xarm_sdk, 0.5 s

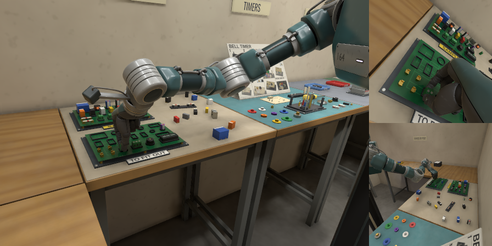R 613 44 880, 4 0 -100, 61 -79 2, 0, tips 15 37 123, 16 59 125, 7 45 63, -10 43 56, -22 42 51. Base. Camera 398 572 1178, 9 -92 -38, -99 -12 5
arm.set_servo_cartesian([613.0, 43.7, 880.3, 178.7, -1.9, 37.9])
arm.set_gripper_position(0)
arm.move_thumb(14.8, 36.9, 122.9)
arm.move_index(16.1, 58.5, 124.8)
arm.move_middle(7.0, 45.3, 62.9)
arm.move_ring(-9.8, 42.6, 55.9)
arm.move_little(-21.9, 42.0, 50.7)
base.move(0.0, 0.0, 0.0)

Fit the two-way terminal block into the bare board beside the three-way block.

arm.set_servo_cartesian([614.8, 43.6, 881.5, 178.8, -1.9, 37.9])
arm.set_gripper_position(22)
arm.move_thumb(14.7, 34.7, 123.1)
arm.move_index(15.9, 60.7, 124.9)
arm.move_middle(6.9, 45.3, 62.8)
arm.move_ring(-9.8, 42.7, 55.7)
arm.move_little(-21.5, 42.0, 50.7)
base.move(0.1, 0.0, 0.0)
